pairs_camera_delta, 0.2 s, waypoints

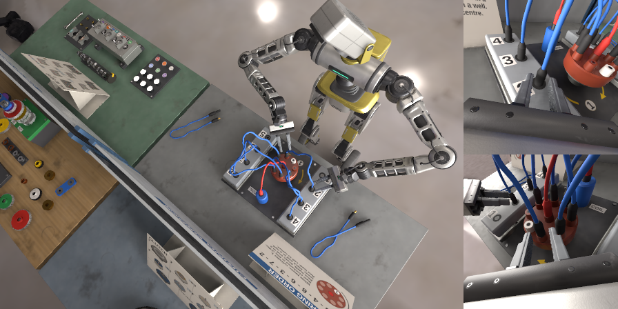R 247 -29 1483, 21 96 17, -98 20 9, 30. L 383 144 1442, -84 36 40, -21 -90 38, 27. Base. Camera 1539, -16 -35 -92

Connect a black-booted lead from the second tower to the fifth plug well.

R: position x=-18 y=-20 z=-5 rotation rx=+3.0 ry=+0.5 rz=+2.4 | L: position x=+13 y=-10 z=-11 rotation rx=+0.1 ry=+1.1 rz=+0.9 grip=+23
